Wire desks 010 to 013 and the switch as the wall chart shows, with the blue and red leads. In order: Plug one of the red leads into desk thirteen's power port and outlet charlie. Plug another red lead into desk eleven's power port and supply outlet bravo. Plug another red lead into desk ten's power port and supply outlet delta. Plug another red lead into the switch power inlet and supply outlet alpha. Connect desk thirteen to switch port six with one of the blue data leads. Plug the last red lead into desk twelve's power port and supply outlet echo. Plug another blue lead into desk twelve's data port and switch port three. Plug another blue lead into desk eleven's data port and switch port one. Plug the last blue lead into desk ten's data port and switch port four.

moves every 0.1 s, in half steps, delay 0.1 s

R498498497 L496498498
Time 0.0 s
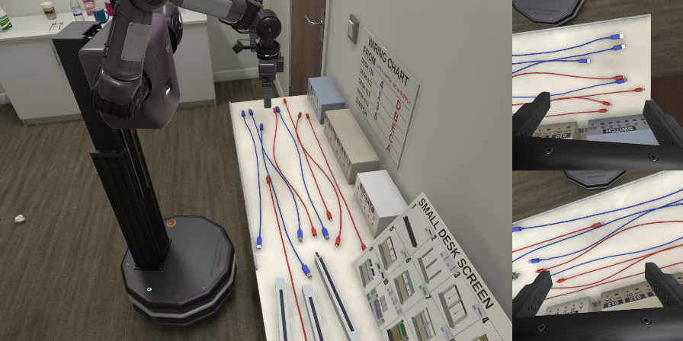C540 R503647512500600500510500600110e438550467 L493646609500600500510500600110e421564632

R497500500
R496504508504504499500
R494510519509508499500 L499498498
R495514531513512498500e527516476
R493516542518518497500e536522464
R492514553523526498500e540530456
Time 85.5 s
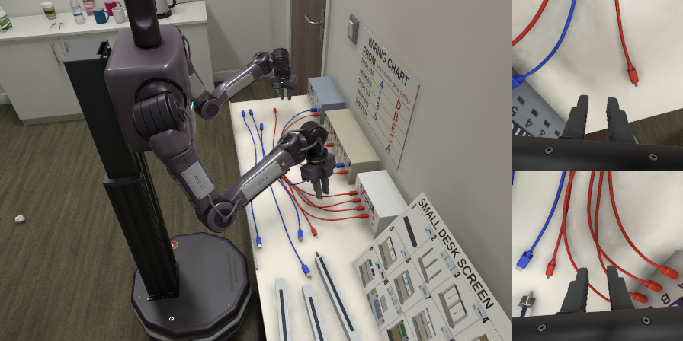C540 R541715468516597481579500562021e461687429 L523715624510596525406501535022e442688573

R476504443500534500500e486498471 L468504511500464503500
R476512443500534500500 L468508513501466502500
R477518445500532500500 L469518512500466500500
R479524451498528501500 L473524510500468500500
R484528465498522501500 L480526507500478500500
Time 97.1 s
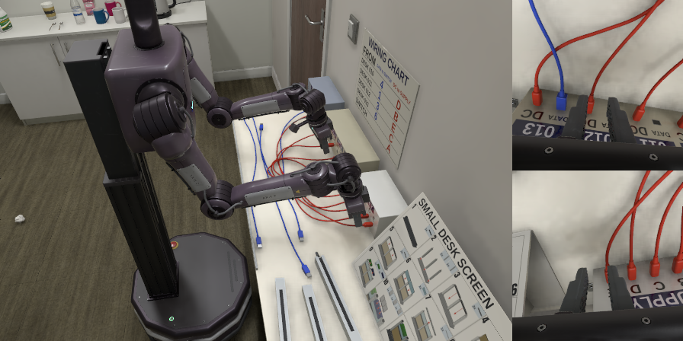C540 R562715441528596501501498600022e460689444 L551715529526596505475501597023e457684550

R437498457501534494503 L423500514496466498500
R437500457502534496500 L423500514497466500500e443518499
R437500457502534496500 L425500512498466501500
R437500457501534494500 L425500512497466500500
R437498457500536493500 L422500512499466498500
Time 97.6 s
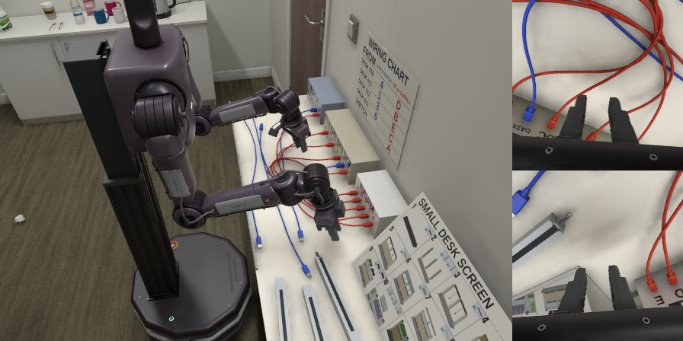C540 R543715428533594493536495593025e438693439 L528715533525596512442505582026e435692551

R437498457500536493500 L423500514499466498500
R438498459498534494500 L425500512498466497500
R443500462498530494500 L431502510498468497500
R452500468498526494500 L441500511499474498500e456500514
R468500479499518496500 L461500508500484500500
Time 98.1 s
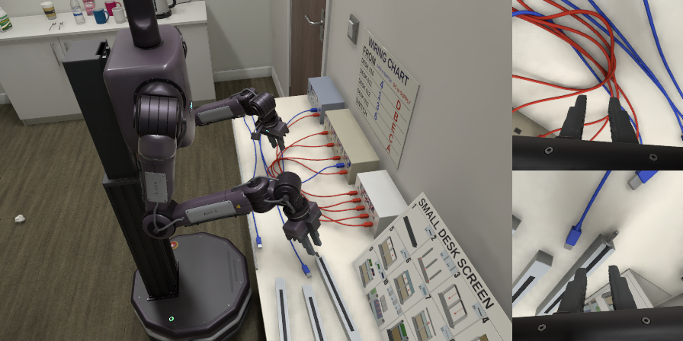C540 R527715416535592481563492577025e420690430 L508715536523596518420509559026e419693558

R483498490499508498500 L481500504500492500500
R492500496 L492500503498496501500
hold
R498498501 L497500500500500500500
hold
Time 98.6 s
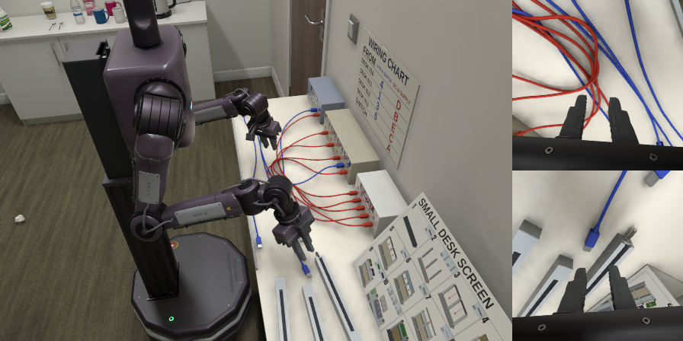C540 R523715414535591479567492574025e417690429 L504715537522596519416509554026e417693558

L498498501
B500501500
B500507500
B500518500
B501531500
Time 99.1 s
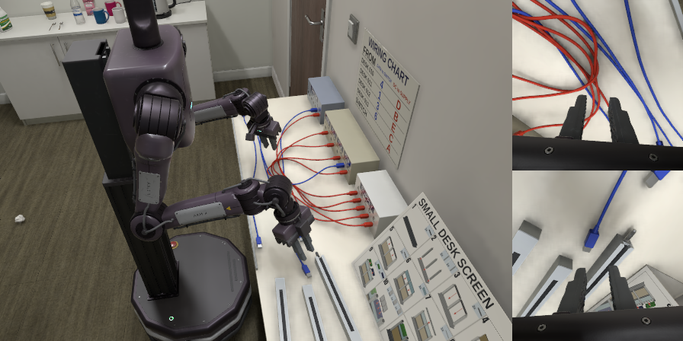C540 R523716415535591479567491574025e417690432 L504715538522596519416508554026e416693562

B501543500
B501552500
B500557500
B500560500
B501560500
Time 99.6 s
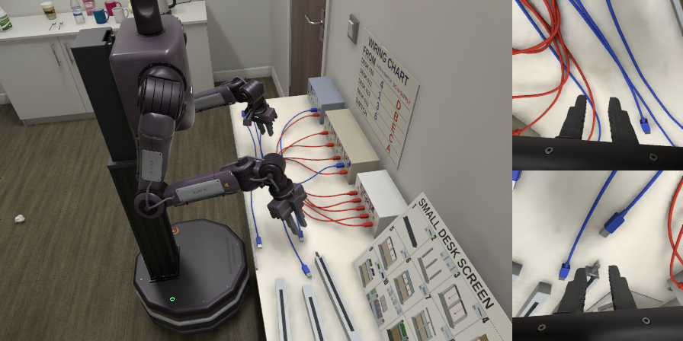C540 R521715440535591479567492574025e415689454 L501715562522596519416509554026e414693584

B501558501
B501552501
B501544500
B501534500
B500523500
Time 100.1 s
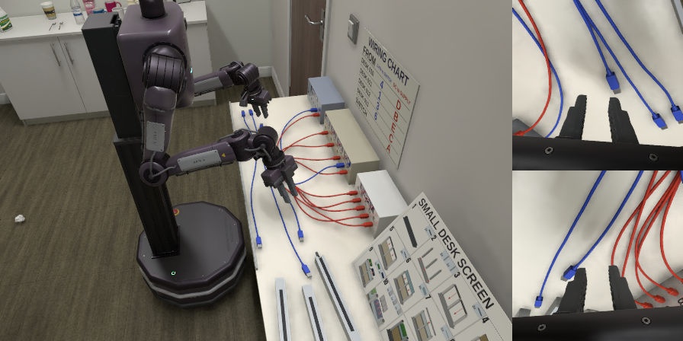C540 R517715472535591478567492574025e411690488 L497715595522596518416509554026e410693618

B500510500
hold
hold
hold
hold
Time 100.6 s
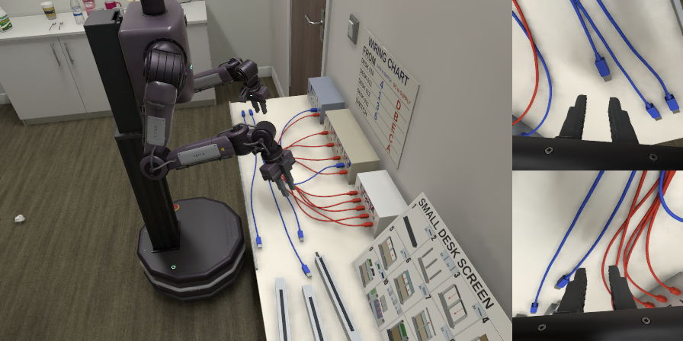C540 R517715475535591479567492574025e411690490 L497715598522596519416508554026e410693620

hold
R498498494500502500500 L497500502500498500500 B500500500
R500498480501504502500 L497498500500494500500
R505498452501510504500 L499498498497486500500
R506500424501516504500 L498500497494480499500
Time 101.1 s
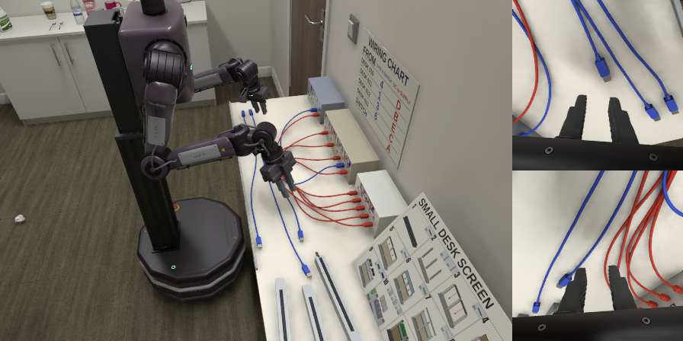C540 R517715472533592478569492572025e414691492 L497715598521596519414509551026e410693620

R509498407502520506500 L498500497494476499500
R509498400503522508500 L496498498493474500500
R508498395502522506500 L496498498493472500500
R508498395502522506500 L496500498493472500500
R509500397502522506500 L498504497493472500500
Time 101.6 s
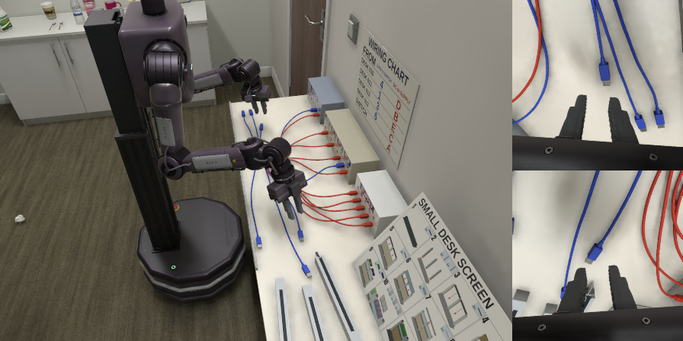C540 R520715445523594475582495557025e430692491 L496715597517597518405511528026e411693619

R509506397503522508500 L496508498492472503500
R507516401503522508500 L496516498494474509500
R506522409503520508500 L496526498495476511500
R505526432504516505500 L497530500499480508500
R502524459501510502500 L497528502500488507500
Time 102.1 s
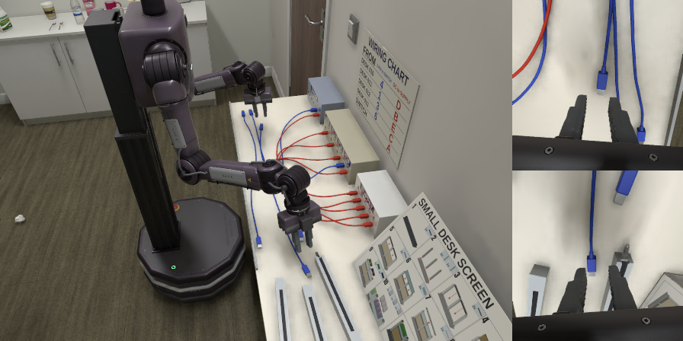C540 R523720418510597476592500539025e445687480 L496720596506599516400506503026e413693616

R500516483 L497520502500496507500
R499508498 L498510501502498506500
L498504501
hold
R498498501
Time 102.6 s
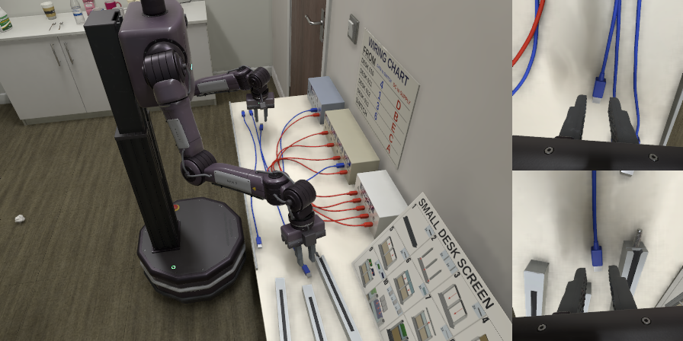C540 R523724414509597476593500536025e446687479 L496724596500598518400500498026e415693616

hold
L498500501500502500500
R497500502500504500500 L497502502506506501500
R497506502500506500500 L497508502512510499500
R498518501 L497518502512510499500e508500519
R498528501 L498526504508508501500
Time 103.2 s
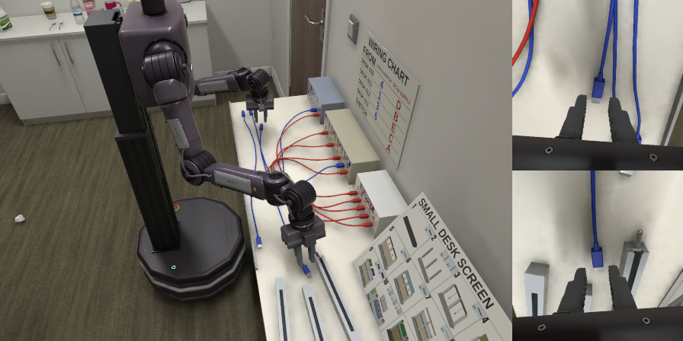C540 R523725414509597476594500534025e446687479 L496726596501597523400501504026e416693619

R498534501 L497530502504506499500
R498532501 L498528501502502499500
R498522504 L498520501
R498510501 L498510501
hold
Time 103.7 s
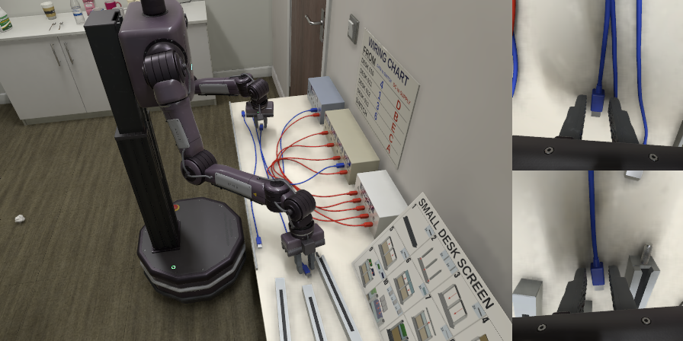C540 R523734414509597476594500534025e446687481 L496733596502596526400500507026e417693623

R498498501 L498500501
R498498501500500500474 L498500501500500500474
hold
hold
hold
hold
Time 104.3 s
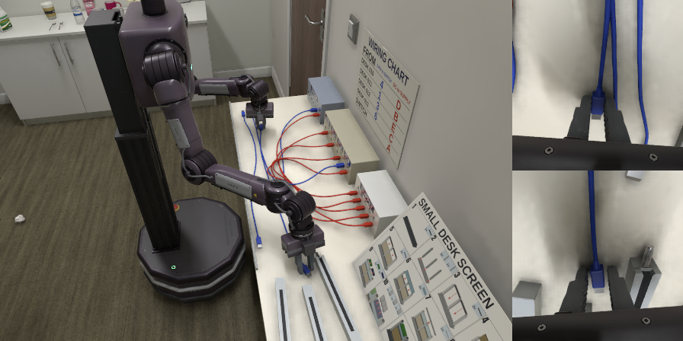C540 R523734414509597476594500534015e446687481 L496733596502596526400500507014e417693623

hold
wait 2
R497488502 L498490501496500495500
R498476504 L499476498497500492500
R499454513499498498500 L500456500497502492500
R503436525499496498500 L504440502497506492500
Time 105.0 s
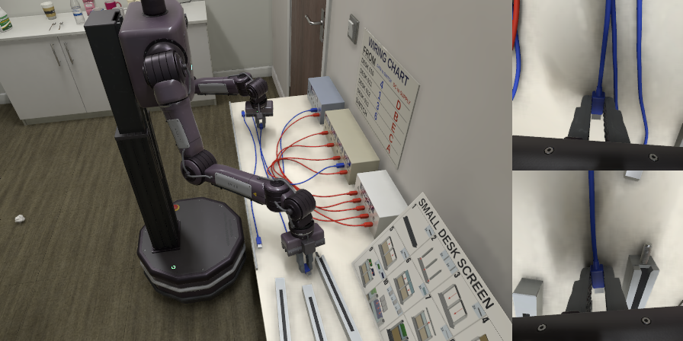C540 R523732414509597476594500534013e445687480 L496731596505597525400503507014e416693623

R508432549499488498500 L514436509498514494500
R514438571498480497500 L525442517501520494500
R520458589496472495500 L533462525502526499500e521500478
R523478597496470495500 L535482531504530502500e524500478
R524490598498470497500 L536494533505532504500e525498487
